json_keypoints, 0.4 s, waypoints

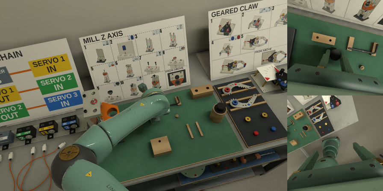R 423 -199 426, 0 0 -100, 0 -100 0, 110. L 536 315 32, 33 7 -94, 20 -98 0, 32. Base. Camera 137 304 737, 58 5 -82, -2 -100 -7
{"right": {"points": [423.4, -198.5, 546.4, 423.0, -133.5, 426.3, 423.1, -263.5, 426.4]}, "left": {"points": [496.2, 306.6, 144.6, 541.4, 289.1, 31.8, 530.9, 340.1, 31.6]}, "base": [0.0, 0.0, 0.000]}

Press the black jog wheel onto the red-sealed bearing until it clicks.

{"left": {"points": [495.8, 306.5, 166.2, 540.7, 295.5, 53.5, 530.9, 336.5, 53.5]}, "base": [0.0, -0.1, 0.000]}
